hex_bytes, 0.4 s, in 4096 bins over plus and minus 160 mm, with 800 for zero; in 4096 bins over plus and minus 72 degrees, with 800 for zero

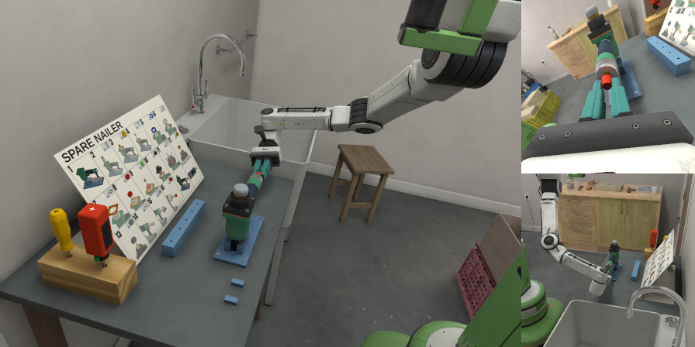R 58 541 871, -19 18 -97, -94 25 23, 15. Base. Camera 657, 6 52 85, 99 -11 0

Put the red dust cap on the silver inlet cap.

80780A864800800800ED9800800800
